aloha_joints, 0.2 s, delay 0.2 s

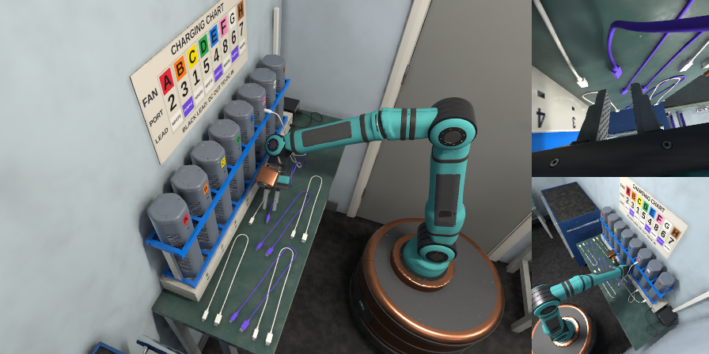R joints -13 12 107 49 73 -115, 663 307 831, -22 69 -68, -95 -30 0, 26. Camera 308 947 1833, 33 -57 -75, -87 -50 0
[-0.230, 0.202, 1.874, 0.860, 1.281, -2.001, 0.23]

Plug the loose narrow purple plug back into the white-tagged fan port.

[-0.194, 0.221, 1.906, 0.990, 1.307, -2.070, 0.23]
